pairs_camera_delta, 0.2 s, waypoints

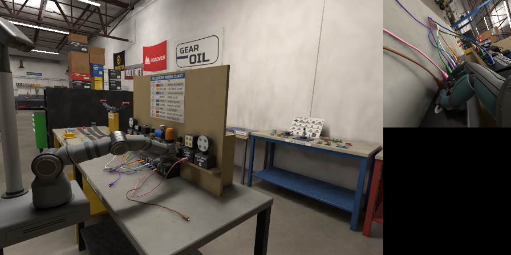R -202 271 1267, -1 90 44, -69 -32 65, 14, tips 14 21 90, 14 59 92, 5 37 62. Base. Camera 1383, 4 -99 -15

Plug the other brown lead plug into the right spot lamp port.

position x=-13 y=-59 z=-25 rotation rx=+0.0 ry=+0.0 rz=+0.1 grip=-1 thumb thumb_x=+0 thumb_y=+0 thumb_z=+0 index index_x=+0 index_y=+0 index_z=+0 middle middle_x=+0 middle_y=+0 middle_z=-1 | base forward=+0 left=+0 turn_left=+0.0
